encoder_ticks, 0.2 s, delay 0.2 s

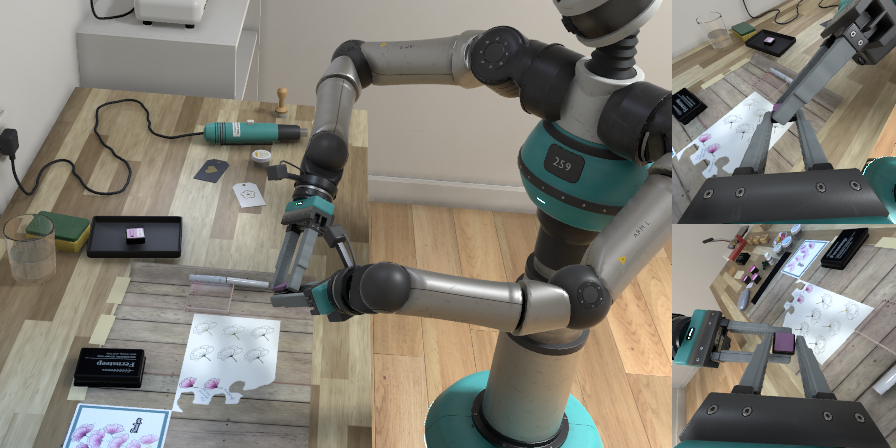R joints 33 71 -50 118 50 -31 -112, 476 -196 101, 71 41 -58, 0 -81 -58, 35. L joints 55 3 -54 61 86 -61 124, 479 -185 86, 0 -82 -58, -100 0 0, 32. Torso joints 166. Camera 1252 624 983, -60 -57 -56, -72 69 8
2427,2853,1474,3385,2617,1693,775,35,2675,2080,1436,2739,3027,1353,3457,32,166

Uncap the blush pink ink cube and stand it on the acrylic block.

2426,2854,1474,3386,2618,1693,775,0,2675,2081,1436,2740,3026,1353,3458,48,166
